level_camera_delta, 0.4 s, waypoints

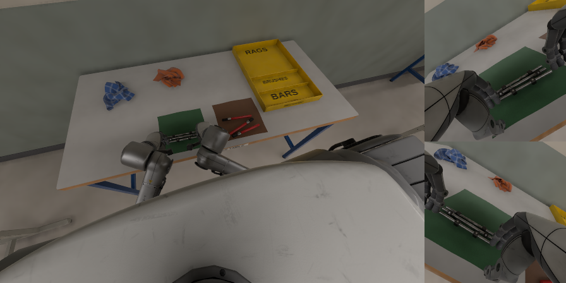R -55 611 307, -12 99 -3, -24 0 97, 39, tips 14 20 134, 24 74 136, 7 76 135, -11 75 131. L -216 613 265, 12 99 3, 24 0 -97, 31, tips 15 -27 134, 24 -75 135, 6 -75 135, -11 -76 131. Base. Camera 1463, 0 90 44, 100 0 0

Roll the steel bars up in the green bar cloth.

R498505500500500500474t501514498i500493498m500494499r500497500 L501505501500500500492t500498500i501503499m500503500r500503500 B500500500
